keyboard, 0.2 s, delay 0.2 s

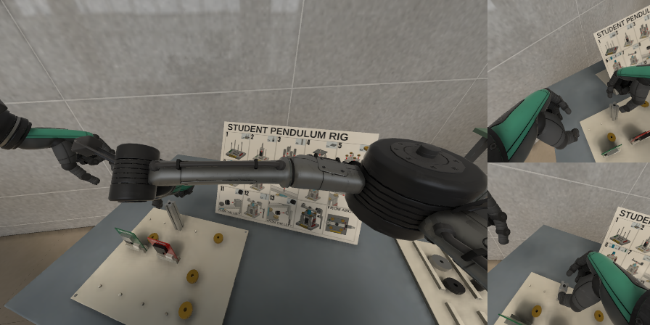R -204 301 290, -40 91 11, 28 1 96, 21, tips 15 22 125, 15 72 126, 6 44 74, -10 41 66, -21 39 60. L -339 231 303, 25 97 -6, -27 1 -96, 19, tips 15 -23 124, 15 -71 125, 6 -43 74, -10 -40 66, -22 -39 59. Base. Head 6 21. Camera 1210, -1 57 82, 100 3 0

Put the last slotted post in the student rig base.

R> f17 w1 L> x1
